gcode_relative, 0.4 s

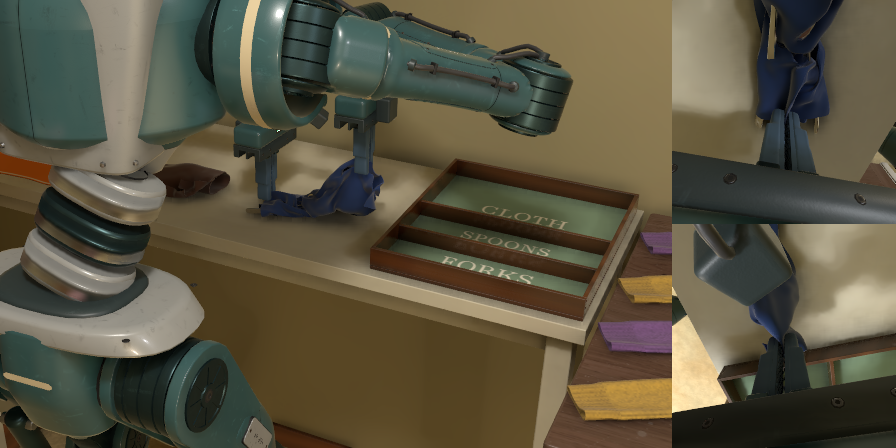R 406 -177 98, 0 0 -100, 100 -6 0, 4. L 401 -18 26, -1 0 -100, -100 10 1, 3. Base. Camera -886 -650 719, 82 33 -46, 38 -93 1

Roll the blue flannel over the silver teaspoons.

T1 G91 G1 X-1.3 Y-2.4 Z-2.1 A2.1 B0.0 C0.0 S5.4
T2 G91 G1 X1.0 Y3.7 Z18.7 A0.0 B0.0 C0.0 S4.7
